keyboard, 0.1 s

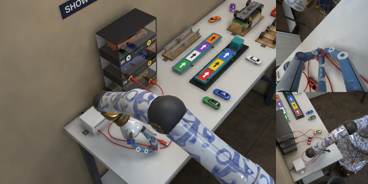R 1 915 578, 63 74 -24, -70 67 26, 11, tips 0 -12 146, 13 6 147, -13 6 148. Base. Camera 955, -4 73 68, 100 6 0

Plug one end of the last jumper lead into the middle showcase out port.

> r3 x11 index -1 0 0 middle 1 0 0
